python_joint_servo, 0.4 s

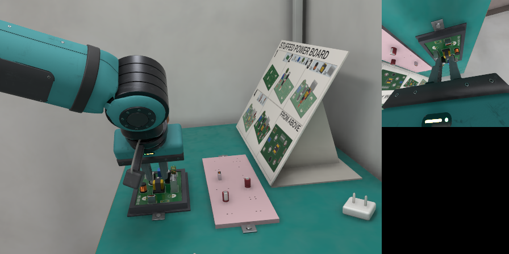R joints 2 -7 121 41 58 -89, 607 108 73, 23 55 -80, -92 39 0, 18. Camera 430 -477 344, 38 88 -29, 90 -42 -8
arm.servo_j([0.029, -0.118, 2.108, 0.709, 1.020, -1.546])
arm.gripper.move(0.018)

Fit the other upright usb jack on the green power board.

arm.servo_j([-0.008, 0.058, 1.914, 0.680, 1.014, -1.490])
